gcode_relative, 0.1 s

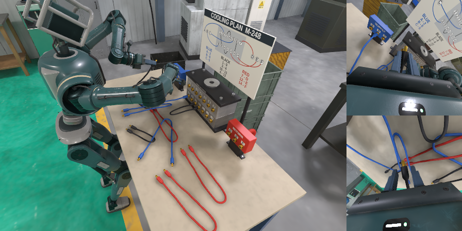R 452 -106 154, -9 39 -91, -22 -90 -37, 34. L 432 -23 315, 92 5 -39, 24 -86 45, 16. Base. Camera 109 -960 808, 32 67 -67, 90 -43 1

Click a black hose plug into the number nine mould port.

T1 G91 G1 X-0.2 Y0.3 Z-0.5 A0.0 B0.0 C0.0 S0.0
T2 G91 G1 X0.0 Y0.0 Z0.0 A0.0 B0.0 C0.0 S0.3
